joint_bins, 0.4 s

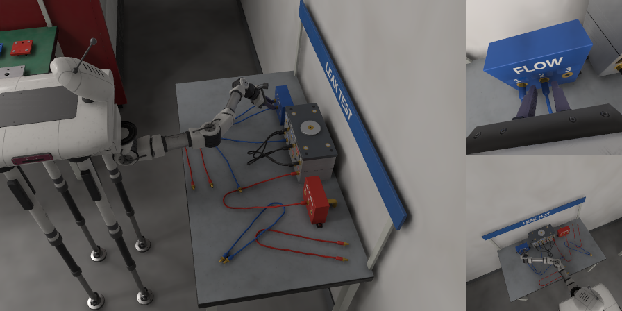R joints 1 89 -92 65 -135 70 74, 951 340 81, 73 0 -68, -1 -100 0, 29. Torso joints 635. Base. Camera 513 -1250 1621, 9 64 -76, 99 -16 -2

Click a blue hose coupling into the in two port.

148 146 139 180 138 183 161 67 128 128 128 128
